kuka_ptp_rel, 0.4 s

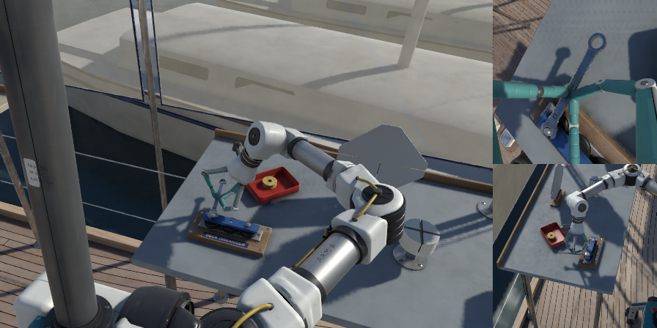R joints 105 34 -104 82 -62 65 -56, 614 9 26, -3 44 -90, 9 -89 -44, 4, tips 0 -17 167, 4 0 167, -4 0 166. Torso joints 245. Camera -215 -291 855, 77 20 -61, 28 -96 4

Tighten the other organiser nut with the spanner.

PTP_REL {A1 -0.43, A2 -0.84, A3 0.39, A4 -1.00, A5 0.45, A6 1.04, A7 -2.32}
GRIP(7.7)
